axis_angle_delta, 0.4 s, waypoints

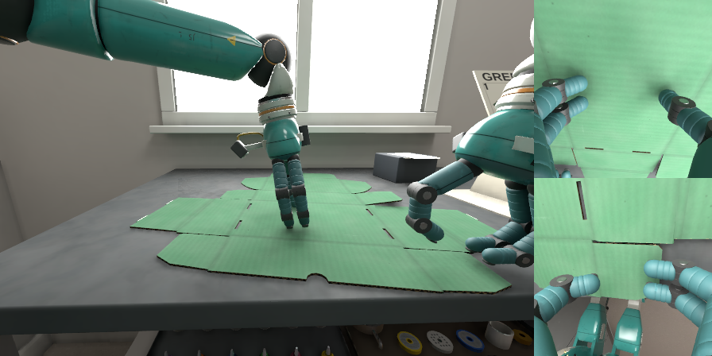R 417 -181 22, 1 28 -96, -4 -96 -28, 38, tips 0 -29 129, 12 26 131, -12 26 131. L 528 -8 19, -2 -20 -98, 100 -1 -2, 70, tips 0 44 144, 12 -42 145, -12 -43 145. Base. Camera 188 9 152, 97 9 -23, 9 -100 0

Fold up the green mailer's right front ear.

right position: 0.1 0.1 -0.1; rotation: 0.82 0.54 0.17 0.2; gripper: 4.0; thumb: 0.0 0.0 0.0; index: 0.0 0.1 0.0; middle: 0.0 0.2 0.0
left position: 0.2 0.1 -1.3; rotation: -0.15 -0.97 0.21 1.2; gripper: 6.7; thumb: 0.0 0.1 0.0; index: 0.0 0.7 0.3; middle: 0.0 0.0 0.1
base: 0.0 0.0 0.0
